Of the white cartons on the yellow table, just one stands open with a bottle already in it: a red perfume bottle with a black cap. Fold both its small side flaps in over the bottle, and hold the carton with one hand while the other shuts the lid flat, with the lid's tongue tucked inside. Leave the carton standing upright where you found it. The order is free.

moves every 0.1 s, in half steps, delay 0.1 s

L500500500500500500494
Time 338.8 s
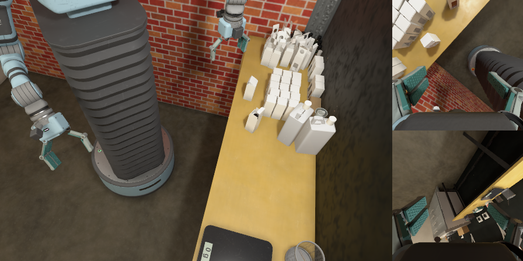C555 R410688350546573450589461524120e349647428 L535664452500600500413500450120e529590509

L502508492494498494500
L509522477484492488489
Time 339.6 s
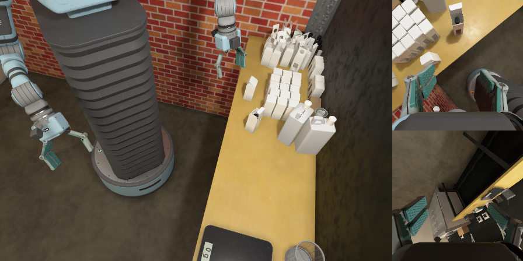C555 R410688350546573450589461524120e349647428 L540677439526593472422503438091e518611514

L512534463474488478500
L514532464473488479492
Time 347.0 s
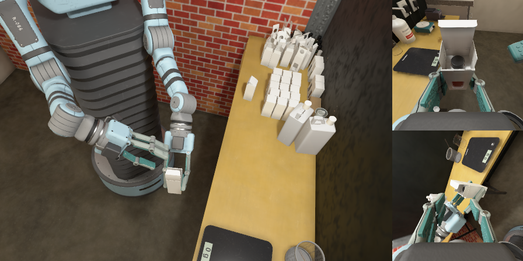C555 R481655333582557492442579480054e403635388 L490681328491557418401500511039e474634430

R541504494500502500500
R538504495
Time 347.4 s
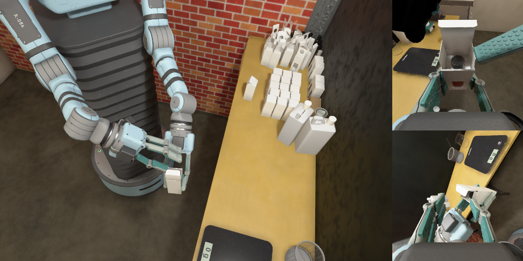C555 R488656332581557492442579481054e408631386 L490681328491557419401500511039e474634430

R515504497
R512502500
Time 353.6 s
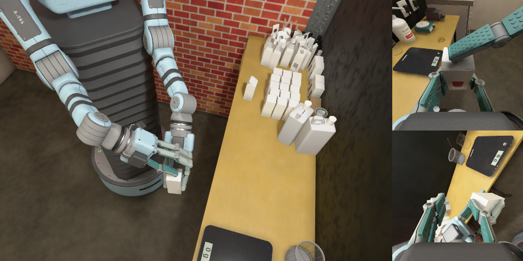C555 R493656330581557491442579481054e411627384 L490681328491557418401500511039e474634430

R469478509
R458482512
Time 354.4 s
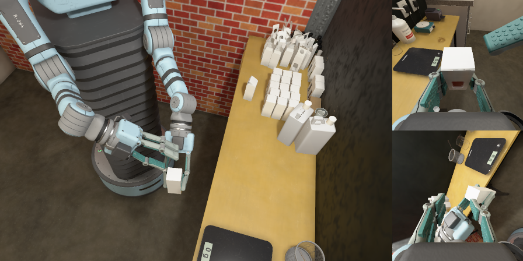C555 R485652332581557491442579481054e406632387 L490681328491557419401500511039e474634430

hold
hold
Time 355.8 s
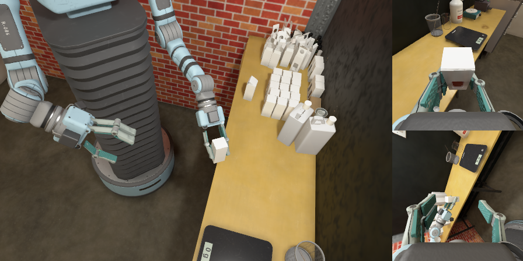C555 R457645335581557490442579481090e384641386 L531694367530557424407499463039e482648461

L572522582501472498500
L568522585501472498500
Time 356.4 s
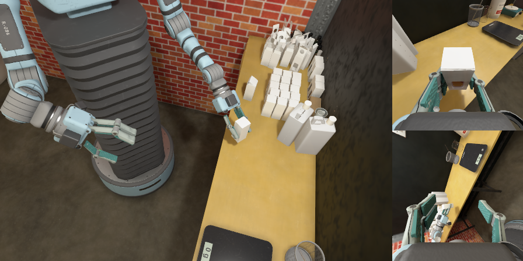C555 R457645335581557491442579481090e384641386 L552701394551557436422499438039e489647477

L560530580501474498500
L555538568500478500500
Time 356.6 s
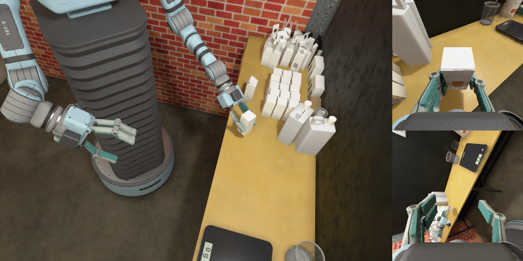C555 R457645335581557491442579481090e384641386 L557703401555557439426499433039e491646480

L539546540500486500500
L521546512
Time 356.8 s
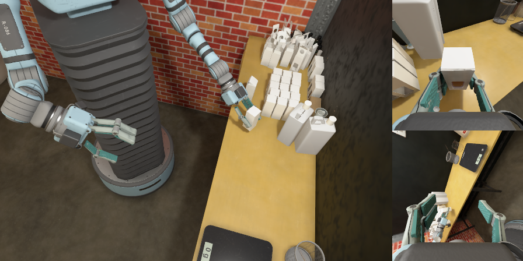C555 R458645335581557491442579480090e384641386 L564709408559557443431499427039e493646478

L509536501
L501522498
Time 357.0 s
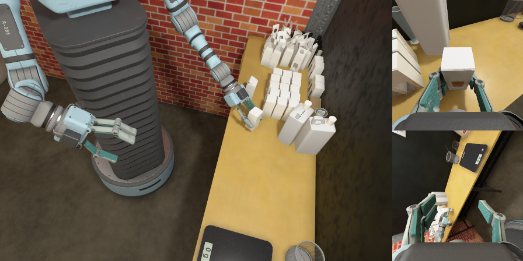C555 R458645335581557490442579481090e384641386 L565712408560557443432499427039e494645474

L498510499
R499498502
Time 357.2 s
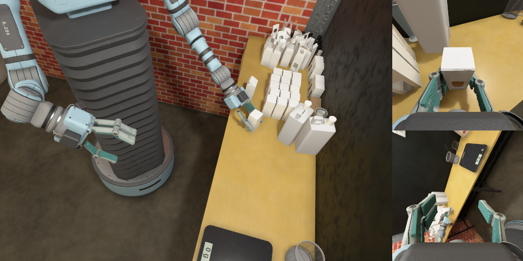C555 R457645335581557491442579481090e384641386 L565714408560557444432500427039e495645473

hold
hold
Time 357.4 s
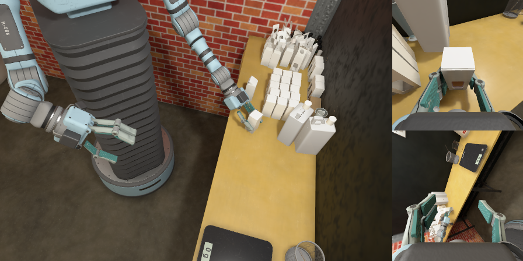C555 R457645335581557491442579481090e384641386 L565714408560557444432500427039e495645473

L500500500500500500521
hold
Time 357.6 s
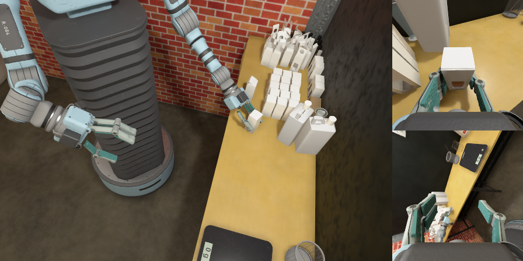C555 R457645335581557491442579481090e384641386 L565714408560557444432500427039e494645473

hold
hold
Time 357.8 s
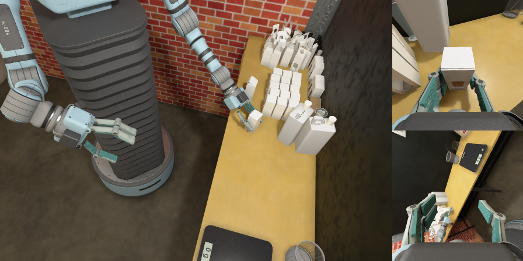C555 R457645335581557491442579481090e384641386 L565714408560557444432500427054e494645473

L496500502
L482494515
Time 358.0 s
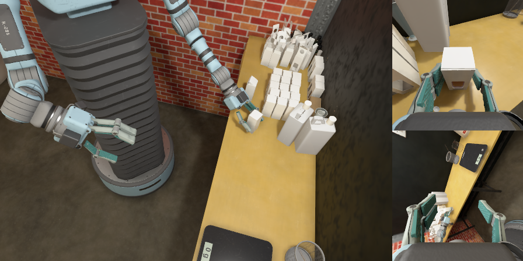C555 R457645335581557491442579481090e384641386 L565714408560557444432500427060e494645473

L467486529
L456478544
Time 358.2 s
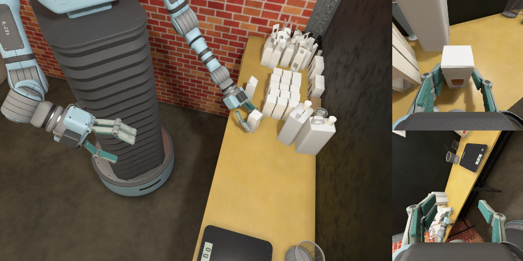C555 R458645335581557491442579481090e384641386 L562713410560557444432500427060e491646479

L447474550500500500519
L440468555
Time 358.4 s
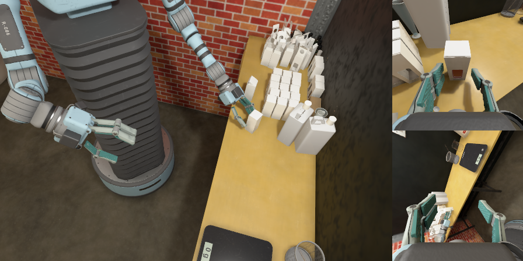C555 R457645335581557491442579481090e384640386 L555710417560558445432500426061e487647488

L440466555498502499529
L450470545
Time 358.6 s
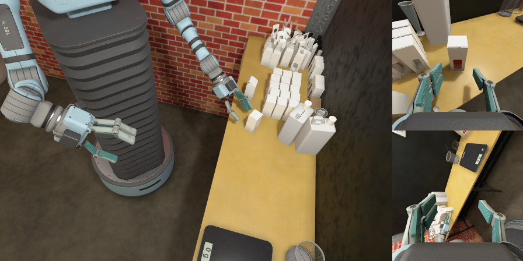C555 R457645335581557491442579481090e384640386 L550707422560558445432500426082e483645499

L462478533498500499500
L481488517
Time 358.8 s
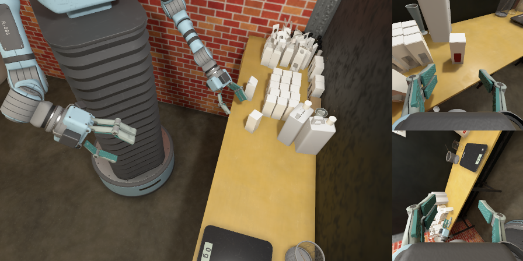C555 R457645335581557491442579480090e384640386 L545704426560558444432500427090e481644505

L495496504
hold
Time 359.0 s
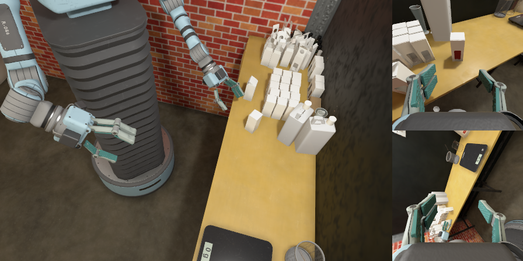C555 R457645335581557491442579481090e384641386 L543703428560557444432500427090e480643505

hold
hold
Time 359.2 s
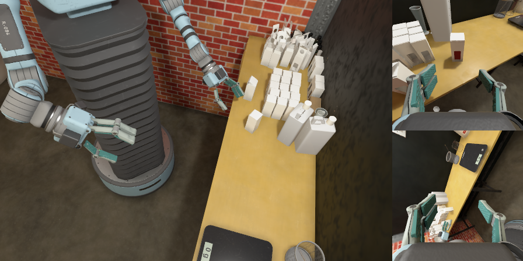C555 R457645335581557491442579481090e384641386 L543703428560557444432500427090e480643505

hold
hold
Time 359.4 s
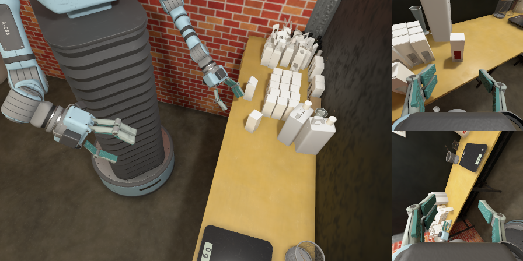C555 R457645335581557491442579481090e384641386 L543703428560557444432500427090e480643505

hold
hold
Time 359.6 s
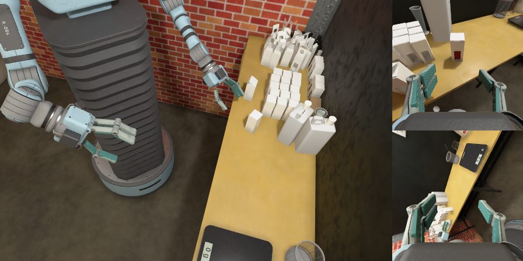C555 R457645335581557491442579481090e384641386 L543703428560557444432500427090e480643505

hold
hold
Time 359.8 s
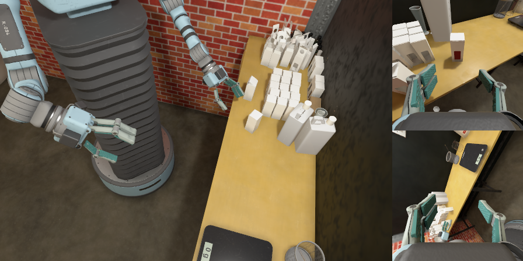C555 R457645335581557491442579481090e384641386 L543703428560557444432500427090e480643505

hold
hold
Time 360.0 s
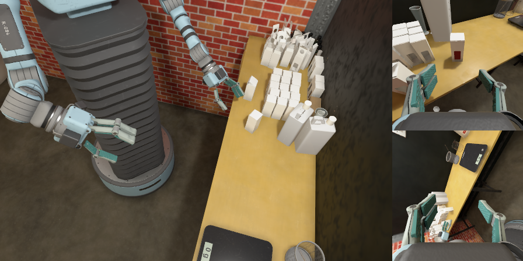C555 R457645335581557491442579481090e384641386 L543703428560557444432500427090e480643505

done
